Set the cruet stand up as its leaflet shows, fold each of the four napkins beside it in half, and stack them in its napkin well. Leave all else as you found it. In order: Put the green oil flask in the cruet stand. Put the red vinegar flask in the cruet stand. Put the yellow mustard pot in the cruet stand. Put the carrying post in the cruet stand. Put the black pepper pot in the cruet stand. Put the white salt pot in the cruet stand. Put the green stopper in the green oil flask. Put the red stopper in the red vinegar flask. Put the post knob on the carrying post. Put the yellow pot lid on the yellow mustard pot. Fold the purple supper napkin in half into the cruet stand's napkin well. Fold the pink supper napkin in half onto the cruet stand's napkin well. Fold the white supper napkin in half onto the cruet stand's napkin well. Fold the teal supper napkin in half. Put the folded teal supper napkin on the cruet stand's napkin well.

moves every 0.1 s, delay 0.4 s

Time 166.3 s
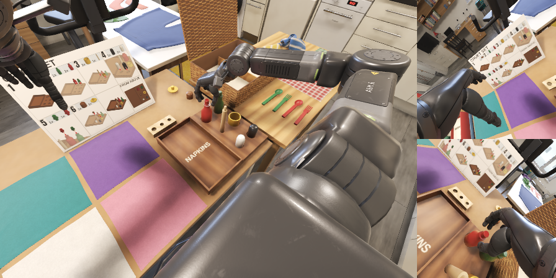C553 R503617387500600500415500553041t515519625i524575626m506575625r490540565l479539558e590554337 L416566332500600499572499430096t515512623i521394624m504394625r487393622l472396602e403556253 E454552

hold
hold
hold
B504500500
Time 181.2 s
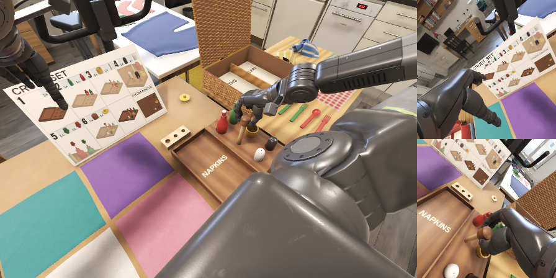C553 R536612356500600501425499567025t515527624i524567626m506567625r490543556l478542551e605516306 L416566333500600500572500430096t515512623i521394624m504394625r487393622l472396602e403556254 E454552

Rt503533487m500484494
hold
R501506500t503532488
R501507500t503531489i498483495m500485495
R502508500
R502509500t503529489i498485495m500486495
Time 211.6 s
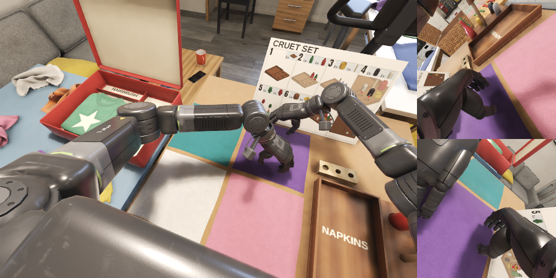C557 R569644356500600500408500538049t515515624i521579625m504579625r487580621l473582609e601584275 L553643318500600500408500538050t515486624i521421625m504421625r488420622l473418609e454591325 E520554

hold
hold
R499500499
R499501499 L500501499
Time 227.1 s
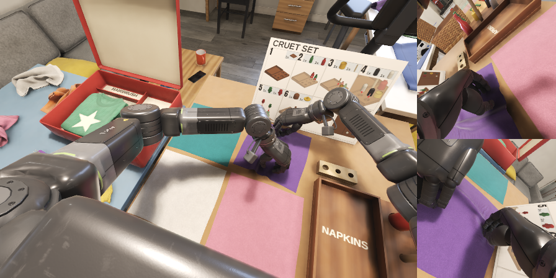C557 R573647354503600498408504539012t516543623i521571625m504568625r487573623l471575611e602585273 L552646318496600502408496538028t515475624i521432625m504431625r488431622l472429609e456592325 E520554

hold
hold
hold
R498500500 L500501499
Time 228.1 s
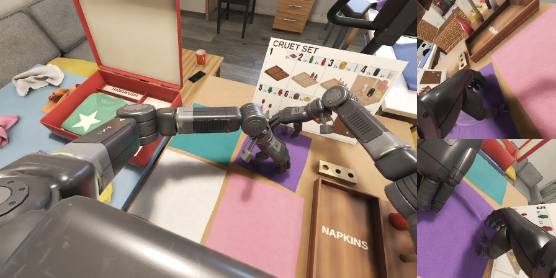C557 R572646355503600498408504538060t515509624i521585625m504585625r487585622l472587609e601585274 L551646319497600502408497538060t515491624i521416625m504416625r488416622l472413609e454592325 E520554

hold
hold
L500500499
R499500499 L500501499
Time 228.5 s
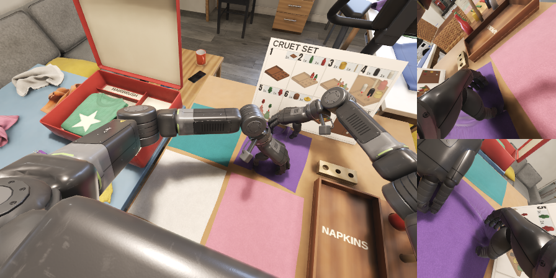C557 R572647355502600499408502538060t515509624i521585625m504585625r487585622l472587609e600585274 L551647319497600501408497538060t515491624i521416625m504416625r488416622l472413609e454593324 E520554

R499501499 L499501499
R499502500 L499502499
R498502500m501500501 L500501499
R497502500i500500501 L501501498m500499500
R495501501 L503501498m500498501
R493502501 L505501497
R492502502i499504500 L506501497i500497501
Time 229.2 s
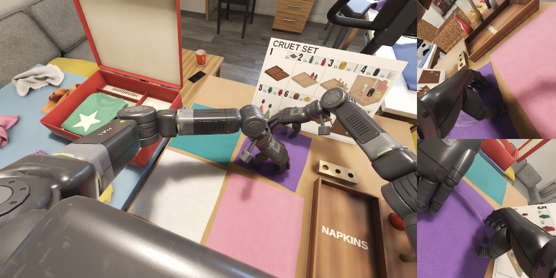C557 R572648356502600499408502538060t515509624i521584625m504584624r487585622l472587609e600586274 L551648319498600501408498538060t515491624i521416625m504417625r488416622l472413609e454593324 E520554

R492502502m500503501 L506501497i500496501m499496501
R492501502i500508500 L505501497m499495501
R493501502i500508500m500505501 L504501497i500494500
R493501501i500507500 L504501497i500493500m500495501
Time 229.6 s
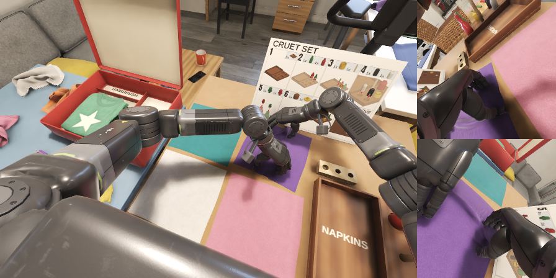C557 R570647356502600500408502539056t515509624i521578625m504582625r487585622l472587609e599586275 L552648319498600501408498538058t515491624i521418625m504418625r488416622l472413609e455593324 E520554

R494501500i500506500m499506501 L503501497i500492500
Rm499506501 L502501497
Rm499507501 Lm500495501
hold
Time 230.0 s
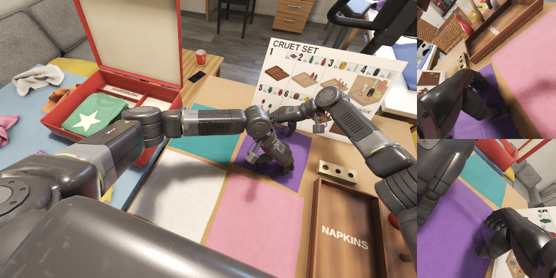C557 R568647358502600500408502539059t515509624i521585625m505582625r487585622l472587609e598586276 L554648318498600500408498538059t515491624i521418626m504417625r488416622l472413609e458594324 E520554

Ri501501500m500507501
Ri501500500m500507501 Li500498499m500494500
Ri501499500
Rm500507501
Ri500499500 L500501498500501500500i500501500
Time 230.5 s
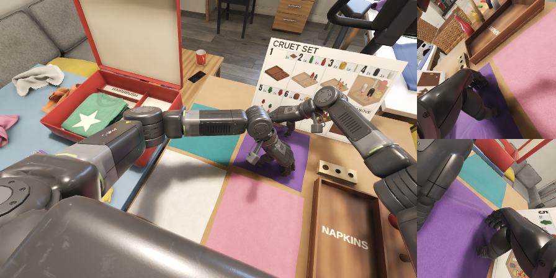C557 R567647358502600500408502539061t515509624i521587625m504583625r487585622l472587609e597586276 L555648318498600501408498538061t515491624i521414626m504417625r488416622l472413609e458594324 E520554

Ri500498500 Li500503500m500495501
L500500498
Ri500498500 Li500503500
Ri500498500 Li500503501m500495502
Li500501500
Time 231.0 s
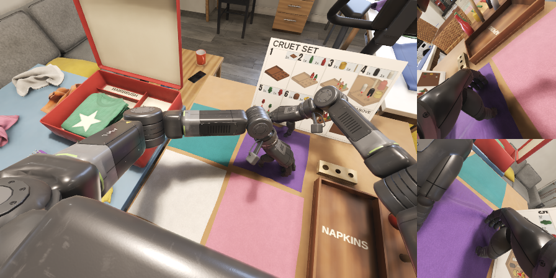C557 R567647358502600500408502539061t515509624i521587625m504584625r487585622l472587609e597586276 L555648318498600501408498539062t515491624i521413625m504416625r488416622l472413609e458594324 E520554

L501501498
Ri499498500 L503501497
L504501496
R499501499 L504501496m500493501
Rm501507501 L504501497
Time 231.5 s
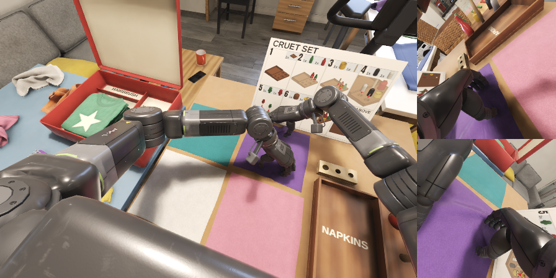C557 R567647358502600500408502539060t515509624i521585625m504584625r487585622l472587609e597586276 L555648318498600501408498539060t515491624i521416625m504416626r488416622l472413609e458594324 E520554

hold
R499501499m501506501 L500500499
R500501498i501500500 L498501499m500492500
R502501497 L496501500
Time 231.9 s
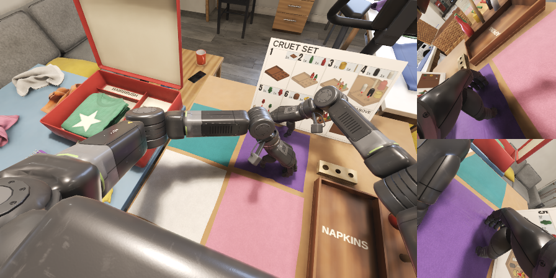C557 R567647358502600500408502539060t515509624i521584625m504585625r487585622l472587609e597586276 L557648317498600501408498539060t515491624i521416625m504417626r488416622l472413609e459594324 E520554

R503501497i500501500m500505501 L494501501
R504501496i500501500 L493500501m500495501
R505501496m500501501 L493500501m500498501
R505501496 L492501501
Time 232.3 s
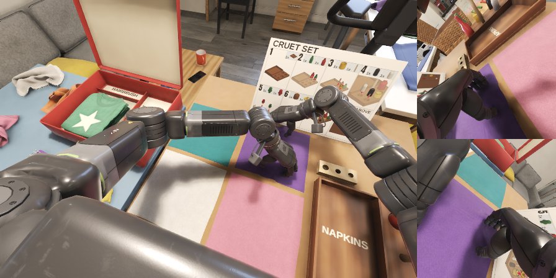C557 R567647358502600500408502539060t515509624i521583625m504586625r487585622l472587609e598586276 L556648317498600501408498539061t515491624i521416625m504415625r488416622l472413609e459594324 E520554

R506502496m500496500 L492501502m500504500
R507502496m500493500 L491501502m500507500
R507502496m500491499 L491501502t501495500i500503500m500500499r500501500l500501500
R507501496m500490499 L492501502t501485499i500508500m500502499r500502500l500502500
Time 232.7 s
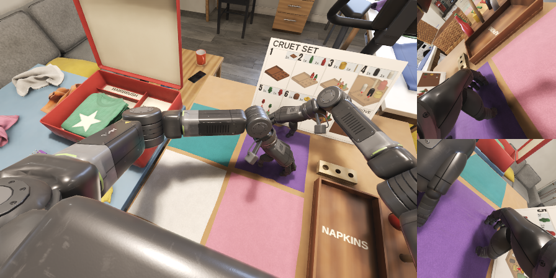C557 R569647357502600500408502538064t515509624i521584625m504592626r487585622l472587609e599586275 L554647318498600501408498539065t515491624i521416625m504407626r488416622l472413609e457594324 E520554

R506502496m500490499 L493501502t502477497i500512499m500505499
R504501497m500492499 L494501502t500504500i500497500m500505500r500499500l500499500
R503501497 L495501501m500505501
Li500491501m500506501
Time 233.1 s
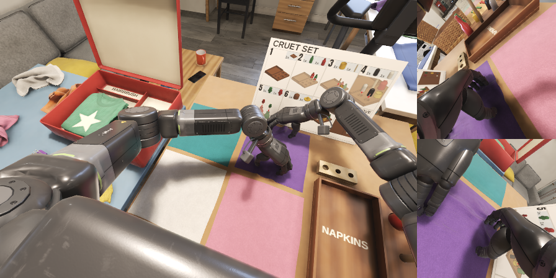C557 R571647356502600500408502538063t515509624i521584625m504590626r487585622l472587609e600586275 L551648319498600501408498539062t515489624i521417625m504407625r488416622l472414609e455594324 E520554

Rm500501501 L498501500m500505500
Ri500497500m500503501 Lt500497500i500502500m500501500r500501500l500501500
Ri500496500m500504501 Lt500501500i499500500m500509500r500499500l501500500
Li500499500m501510500
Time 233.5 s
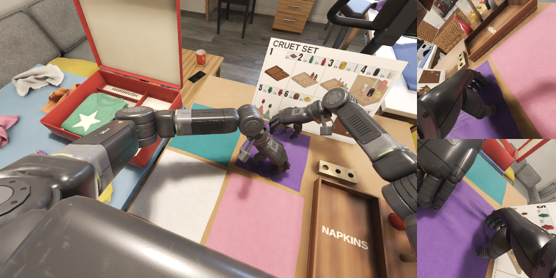C557 R573647355502600500408502539059t515509624i521586625m504581625r487585622l472587609e600586274 L550648319498600501408498539059t515487624i521418625m504407625r488416622l472414609e453594324 E520554

Ri500497500m500504500 Li500499500m501512500r500499500l500499500
R500502499m500505501 L498502500m501510500
L497503501m500509500
R501503498m499505501 L495503501
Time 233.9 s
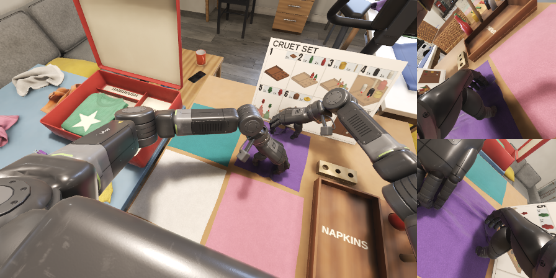C557 R573647355502600500408502539059t515509624i521585625m504581625r487585622l472587609e600586274 L550648320499600501408498539061t515489624i521416625m504409625r488416622l473414609e452594324 E520554

R503503497 L493502502
R504502497m499505501 L493503503
R505502497 L493503503
R505503497 L493503503
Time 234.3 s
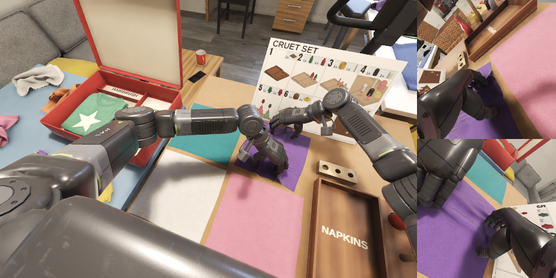C557 R573647355502600500408502538059t515509624i521584625m504583625r487585622l472587609e600586274 L549648320499600501408499539060t515490624i521416625m504415625r488415622l472413609e452594324 E520554

R505503497i500501500 L492503503
R505502496m500498501 L493503503
R505502496m500496501 L493503502
R505503497i500501500m500493501 L493503502
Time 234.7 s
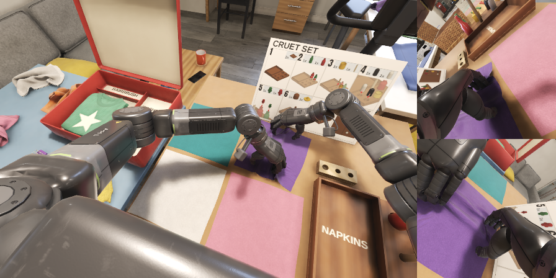C557 R574647355501600500408501538061t515509624i521583625m504588625r487585622l472587609e601586273 L548648321499600501408499539060t515490624i521416625m504416625r488415622l472413609e451594324 E520554

R504503497m501491500 L493503502
R504503496m500489500 L494503502
Rm501487499 Lm500506499
Rm501487499
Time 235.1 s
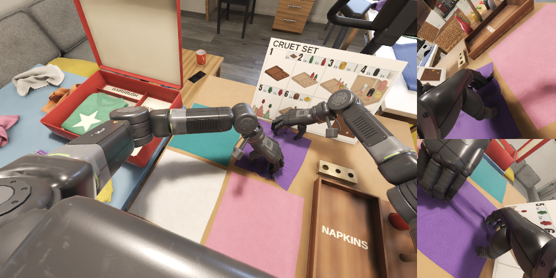C557 R576647354501600500408501538064t515509624i521584625m503593626r487585622l472587609e602586272 L546648321499600500408499539060t515490624i521416625m504416625r488415622l472413609e449594324 E520554

R503503498m501487499 L497502501
Rm500489499 Lm500504500
Lm500502500
Li500503500m500499500
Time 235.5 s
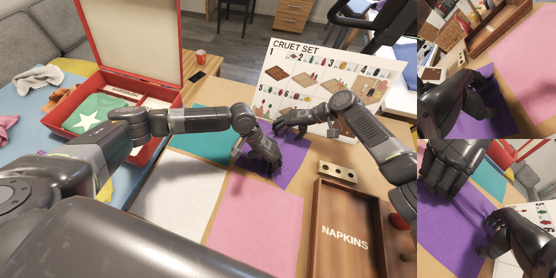C557 R576647353501600500408501538061t515509624i521584625m504587625r487585622l472587609e603586272 L545648322499600500408499539059t515490624i521415625m504417625r488415622l472413609e448594324 E520554

Lm500498500
Rm500505501 Lm500497501
R502502498i500497500m500507501 Li500504500m500496501
R503502497m500507501 Lm500496501
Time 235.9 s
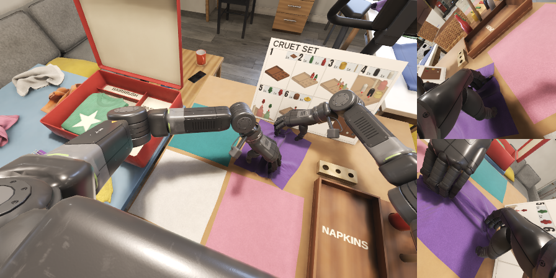C557 R577648353501600500408501538057t515509624i521585625m504578624r487585622l472587609e603586272 L545648322499600500408499539058t515490624i521414625m504421625r488415622l472413609e448594324 E520554

R504502497m500507501 Lm500495501
R504502497i500496501m500507501 Li500505501m500494501
R505502497i500496501m500506501
R505502497i500495501m500505501 Lm500493501
R505503497i500494500m500504501 Li500505500
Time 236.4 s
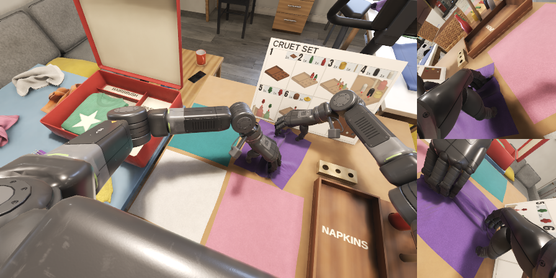C557 R578648353501600500408501538059t515509624i521587625m504580625r487585622l472587609e603586272 L545648322499600500408499539059t515490624i521414625m504420625r488415622l472413609e448594325 E520554

R504503497i500494500 Lm500495501
Ri500494500
Ri500495500m499499501 Li500505500
Lm499496501
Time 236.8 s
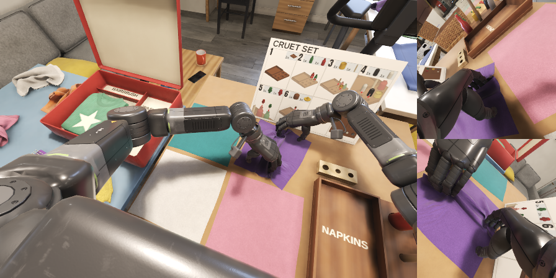C557 R579647353501600500408501538062t515509624i521587626m504586625r487585622l472587609e604586271 L545648322499600500408499539060t515490624i521415626m504416625r488415622l472413609e448593325 E520554

Rm499498500
Ri500497499m500497500
Ri500498499
Rm500496500
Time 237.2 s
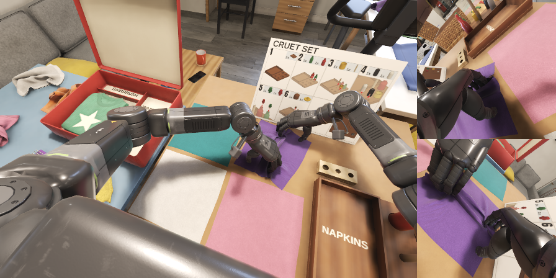C557 R580647352501600500408501538062t515509624i521584626m504588625r487585622l472587609e604586271 L545648322499600500408499539060t515490624i521416626m504416625r488415622l472413609e448593325 E520554

R501501499m500495501 L499501500500500500500
R500499499500500500500t500502500i500496500m500497500r500498500l500497500 L499500500t500497500m500500501r500502500l500502500
R498499500t500508500i500492500m500499500r500492500l500491500 L500500499500500500500t500492500i500507499m500508500r500508500l500508500
R497499501t500512500i500488501m500501500r500488500l500487500 L502500498t500488500i500510500m500512500r500512500l500512500
R497499501t500511500i500489500r500488500l500487500 L503500498t500488500i500512500m500512500r500512500l500511500
R497499501t500510500i500495500l500494500 L503500498t500490500i500505500m500513499r500510500l500509500
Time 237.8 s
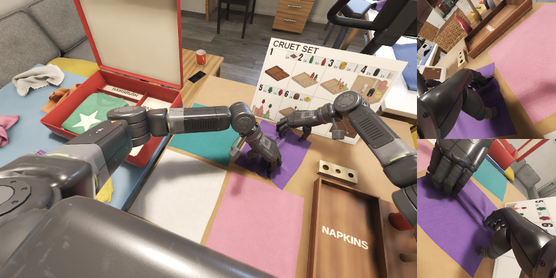C557 R580647352501600500408501538060t515509624i521581625m504588625r487585622l472587609e604586271 L544648322499600500408499539059t515490624i521417626m504415625r488415622l472413609e448594324 E520554

R497499501t500501500i500497500m500498500r500498500l500501500 L502500498t500498500i500505500m500506500l500505500
R496499502t501514497i500490498m500493499r500499500l500502500 L502500498t500498500m500506500l500503500
R496499502t500502500i500497500m500496500r500497500l500497500 L502499498t500496499i500503499m500502499r500504500l500504500
R497499502t499502500m500492500 L502499498t502478494i499512497m500506498r500505500l500505500
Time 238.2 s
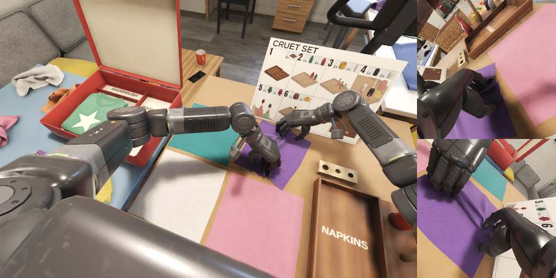C557 R579647353501600500408501538045t515519624i521572626m504587625r487574622l472574609e604586271 L545648322500600500408500539040t515480624i521427626m504423626r488426622l472424609e448594324 E520554

R497498502t499497501i500503501m500489500 L503499498t504464486i499519494m500510497
R496498501m500488500 L503499498t503471488i499516495r500503500l500503500
R496499501t501507499i500495499m500499500r500498500l501499500 L503499498t501488496i500508498m500506499r500504500l500504500
Rt502524493i499485496m500498499r500497500l501498500 L502499498t500498500i500505499m500501500r500505500l500505500
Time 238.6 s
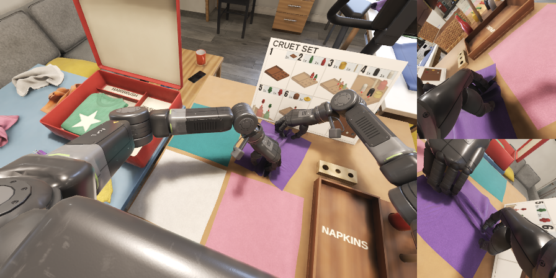C557 R578647353501600500408501538028t516529623i521564625m504581625r487571622l472573609e603586272 L546648321499600500408499539029t515475624i521433625m504431625r488432622l472430609e449594324 E520554

R498499500t500499500i500501500m500497500r500500499l501500500 Lt500503502i500504500m500500501
Rr500501500l500501500 Lt499505503i500503500r500504500l501504500
Lt499507503i500502500m500499501
Lt499506502m500500501r500503500l500503500
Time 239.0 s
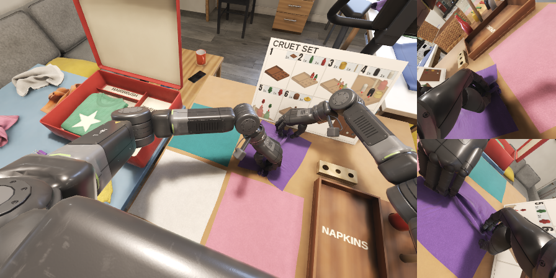C557 R576647354501600500408501538026t515527624i521566625m504571625r487568622l472569609e602586272 L547648320499600500408499539000t517454618i520441623m504440623r488437622l472435609e450594324 E520554

Lt500505502i500499501
Lt500504502i500498501m500500501
Lt500504502
Lr500501500l500501500
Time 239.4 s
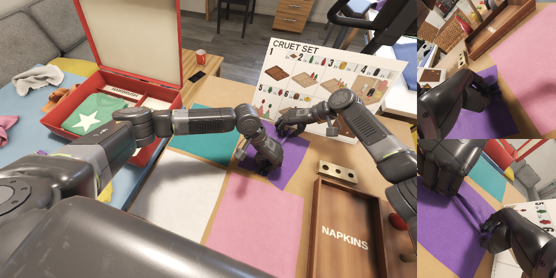C557 R576647354501600500408501538024t515528624i521566625m504568625r487568622l473569609e602586273 L548648320499600500408499539002t516459621i520444624m504440624r488442622l473440609e451594324 E520554

Lt500501500m500501500r500502500l500502500
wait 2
Rt500502500i500497500m500497500r500497500l500497500 Lt500499500i500501500
R499498500t500504500i500495500m500495500r500495500l500495500 L499498499t500493498i500504499m500502499
R499498501i500495500r500495500 Lt501486496i500508498m500504499
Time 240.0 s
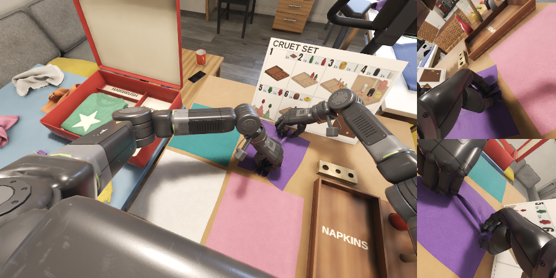C557 R576647354501600500408501538025t515527624i521567625m504568625r487568622l473570609e602586273 L548648320499600500408499539010t515465624i520442625m504440625r488446622l472444609e451594324 E520554

Rt500504500i500495500m500495500r500495500l500495500 Lt502483494i500509497m500505498
Rt500503500i500495500m500495500r500495500l500495500
R499499500t500503500i500495500m500495500r500494500l500495500 Lt501487495i500509497m501503499r500501500l501501500
Rt500503500i500494500m500495500r500494500l500495500
R499498500t500504500i500494500m500495500r500494500l500495500 Li499509497r500502500
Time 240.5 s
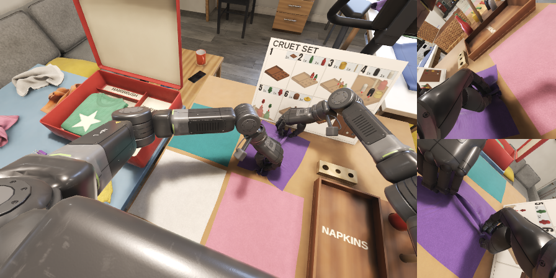C557 R576647355501600500408501538017t515530624i521562625m504563625r487563622l472565609e601586273 L548648320499600500408499539000t516459622i521445624m504443624r488446622l472444609e450594324 E520554

Ri500494500m500495500r500494500l500495500 Lt501487495i499510497m500503500l500502500
Rt500504500i500494499m500495500r500494500l500495500
Rt500504500i500494499m500495500r500494500l500495500 Lt502487495i499510496m500503499r500501500
Rt499504500i500495499m500495500r500495500l500495500 Lt502486495i499511496m500504499r500502500l500501500
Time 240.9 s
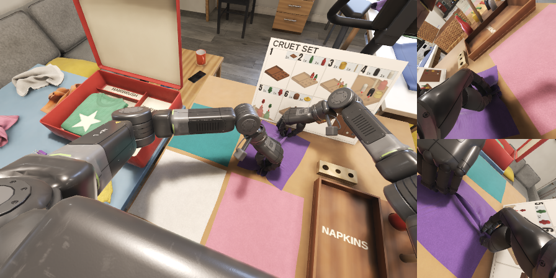C557 R576647355501600500408501538008t515534624i521556626m504557625r487556622l472559609e601586273 L548648320499600500408499539000t516458622i522445625m505445624r488447622l473445609e450594324 E520554

Rt500505500m500495500l501495500 Ll500501500
Rt500506500m500496500
Lt502486494l500501500
Rt501511497i499493498m500496498 Lt502485494i498512496m500504498r500501499l500501500
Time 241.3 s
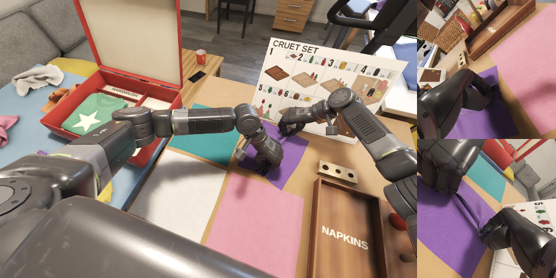C557 R576647355501600500408501538000t515537625i521551626m504551626r487549622l472553609e601586273 L548648320499600500408499539000t515457622i521445625m504445624r488448622l472447609e450594324 E520554

Rt501519493i498488495m500494496
Rt502524490i498485494m501492496
R499497500m501493496 L500497499m500505498r500501500l500501500
R499494500 L500494499i499512495r500502500
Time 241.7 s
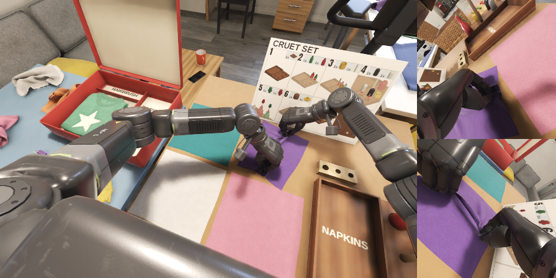C557 R576647355501600500408501538000t515537626i522551626m504549627r487547622l473549609e601586273 L548648320499600500408499539000t515457623i522445625m504446625r487449622l472448610e450594324 E520554

R498491500 L500490499500499499500
R498489499500500501500 L500488498
R498487499 L501487498
R498485500 L501486497500499500500
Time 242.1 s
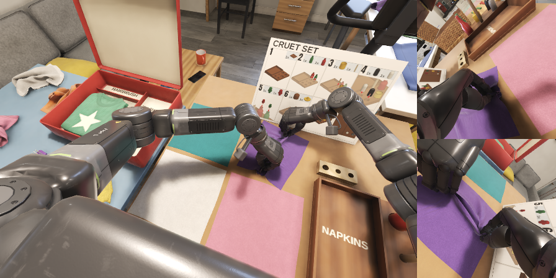C557 R576646355501600500408501538000t515537625i522550625m505548626r487547622l473549609e601586273 L548647320499600500408499539000t514457623i521446626m504446624r487450622l472449610e451594324 E520554

R498485500500499500500 L501485497
R498485500 L500486498
R497486500 L501486498
R497487500 L501488498500499500500
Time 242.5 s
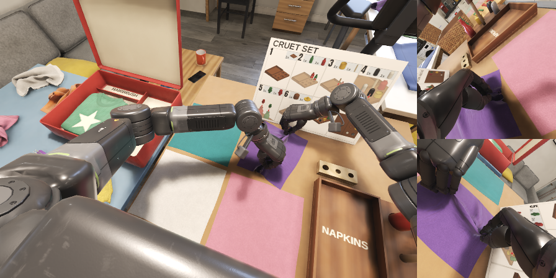C557 R575641355500600500408500538000t515537625i522549625m504548626r487547622l473549609e602584273 L549642319500600500407500538000t514457623i522446626m504446624r487451622l472449609e450592325 E520554

R498490500 L500490498
R499492500500500501500 L499493498
L500495499
hold
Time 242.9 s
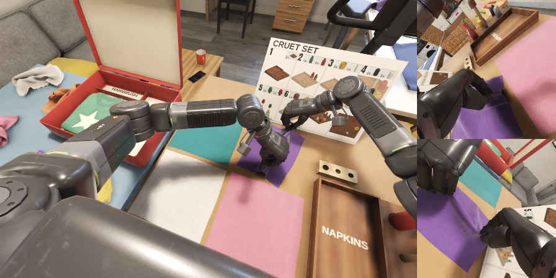C557 R574637356500600500407500538000t515538625i522549625m504548626r487547622l473549609e603583273 L549637319500600500407500537000t514457623i522446626m504446624r487451622l472449609e450591326 E520554

hold
hold
R498494499 L500495498
R497490499 L500490497
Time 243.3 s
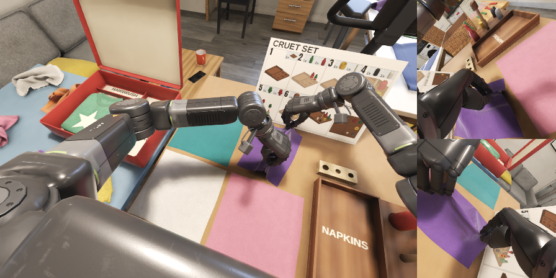C557 R574634356499600500407500538000t515538625i522549625m504548626r487547622l473549609e604582273 L549635319500600500407500537000t514457623i522446626m504446624r487452622l472449609e451589327 E520554

R496485500 L502484496500500499500
R495482500 L502482495
R493478500 L503479494
R493477500e503488503 L503477494
R493476499 L503476494
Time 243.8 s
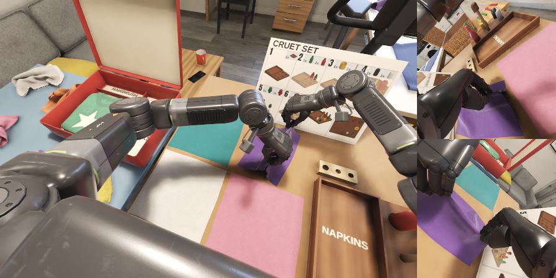C557 R574632356499600500407500538000t515538625i522549625m504548626r487547622l473549609e604581273 L549632318500600500407500537000t514457623i522446626m504446624r487452622l472449609e451589327 E520554

R494476498 L502477493
R493478495500499500500 L501478491
R494479492 L500479488
R495480489 L499481486
